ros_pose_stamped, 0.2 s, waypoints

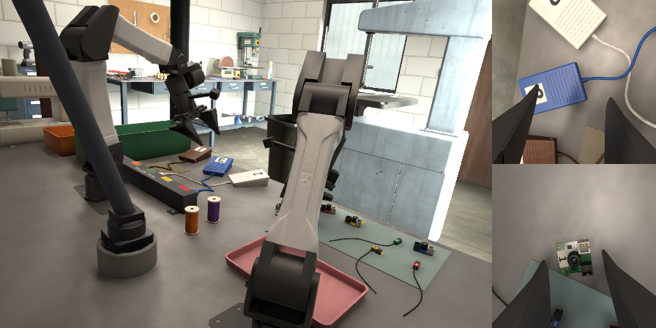R 385 -27 38, -19 22 -96, 75 67 1, 55. L 373 269 128, 35 -27 -90, -94 -8 -34, 69. Camera -216 -507 367, 66 68 -31, 73 -67 8
right_pose: {position: {x: 0.3855, y: -0.0267, z: 0.0382}, orientation: {x: -0.404, y: -0.903, z: -0.063, w: 0.131}}
right_gripper: {position: 0.0551}
left_pose: {position: {x: 0.3733, y: 0.2690, z: 0.1285}, orientation: {x: -0.700, y: 0.677, z: -0.225, w: 0.025}}
left_gripper: {position: 0.0690}

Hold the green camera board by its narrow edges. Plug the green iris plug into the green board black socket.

right_pose: {position: {x: 0.3998, y: -0.0479, z: 0.0669}, orientation: {x: -0.365, y: -0.923, z: -0.090, w: 0.079}}
right_gripper: {position: 0.0510}
left_pose: {position: {x: 0.3797, y: 0.2462, z: 0.1241}, orientation: {x: -0.613, y: 0.756, z: -0.223, w: 0.056}}
